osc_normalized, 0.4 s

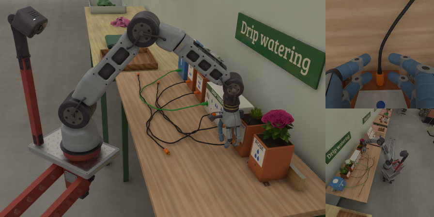R 586 -543 56, 5 -5 -100, 71 71 0, 29, tips 19 -22 147, 18 23 146, -18 22 146, -18 -22 147. Base. Camera -491 -859 777, 76 45 -47, 52 -85 4

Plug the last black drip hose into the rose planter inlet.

[-0.166, 0.245, 0.147, 0.012, 0.012, -0.183, 0.56, 0.000, 0.000, 0.000, 0.000, 0.000, 0.000, 0.000, 0.000, 0.000, 0.000, 0.000, 0.000, 0.000, 0.000, 0.000]
